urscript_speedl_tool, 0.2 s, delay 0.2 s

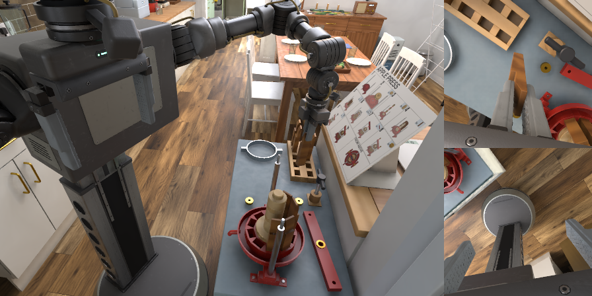R -139 186 279, 0 100 0, -53 0 -85, 110. L 308 496 745, 0 100 0, 24 0 -97, 11. Base. Camera 1502, 1 60 80, 100 -1 0

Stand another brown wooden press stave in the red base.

speedl(in_tool([0.000, 0.000, 0.000, 0.00, 0.00, 0.00]), a=5) # right
rq_move(0) # right
speedl(in_tool([0.008, 0.209, 0.010, 0.03, 0.01, 1.81]), a=5) # left
rq_move(255) # left
set_base([0.000, 0.000, 0.00])
